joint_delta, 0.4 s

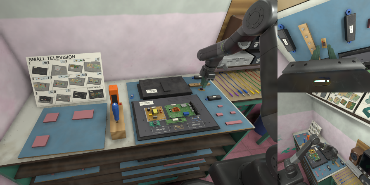R joints 3 57 68 0 54 97, 655 -99 55, 0 0 -100, -98 18 0, 26. Torso joints 474. Base. Camera -12 459 637, 74 -12 -66, -16 -99 0

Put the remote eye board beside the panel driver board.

R498501503499496502500 B500500500
